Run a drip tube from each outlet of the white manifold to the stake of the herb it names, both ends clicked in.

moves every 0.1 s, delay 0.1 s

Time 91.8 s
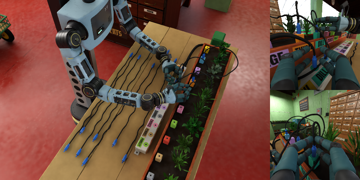C553 R567758440594500533533500406001t518489632i519506631m481509630r481486630e443763449 L558780476533500406406500467023t519520631i519480631m481480631r481520631e487771582

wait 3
L499499501
L499498501
hold
L499499501
hold
hold
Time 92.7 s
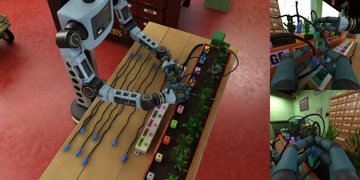C553 R567758440594500533533500406001t518489632i519506631m481509630r481486630e443763449 L558779476533500406406500467023t519520631i519480631m481480631r481520631e487771583

R500498501 L499499500t500495500i500504500m500505500r500495500
R500497501 L499498500
R500495501 Lt500495500i500504500r500495500
R500493501 Lt500495500i500504500m500505500r500495500
R500492501 Lt500495500i500504500m500505500r500495500
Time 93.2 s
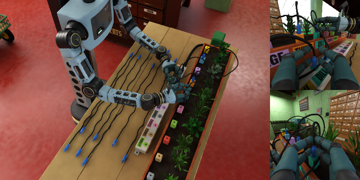C553 R567758440594500533533500406001t518489632i519506631m481509630r481486630e443763449 L558779476533500406406500467015t519515631i519483631m481484631r481516631e487771583

R499490500 Lt500495500i500504500m500501500r500495500
R499488501 Lt500495500i500504500m500499500r500499500
R499487501 Lt500495500i500504500
R499487501 Lt500495500i500504500r500500499
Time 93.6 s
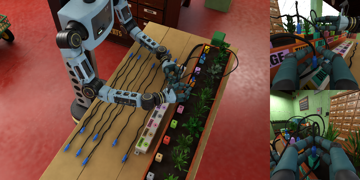C553 R567757440594501533533500406001t518489632i519506631m481509630r481485630e443763448 L558779476533500406406500467005t519509631i519488631m481485632r481513632e487771583

R499493501 Lt500495500i500504500
R500494500 Lt500494500i500505500
R500492500 Lt500494499i500506499
R500490500m500466475 Lt500493497i500509496m500508497r500493498
